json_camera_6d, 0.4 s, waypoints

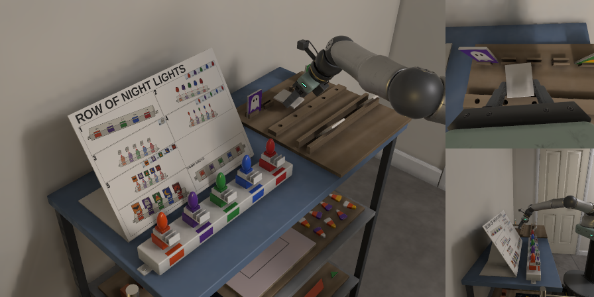R 206 -146 1493, -43 47 77, 62 -47 63, 57. Base. Camera 1703, 0 -80 -61
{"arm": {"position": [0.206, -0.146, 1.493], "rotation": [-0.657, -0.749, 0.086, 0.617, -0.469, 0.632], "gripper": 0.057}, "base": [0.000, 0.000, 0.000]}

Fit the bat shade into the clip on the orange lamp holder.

{"arm": {"position": [0.284, -0.154, 1.441], "rotation": [-0.748, -0.458, 0.480, 0.659, -0.425, 0.621], "gripper": 0.049}, "base": [0.000, 0.000, 0.000]}
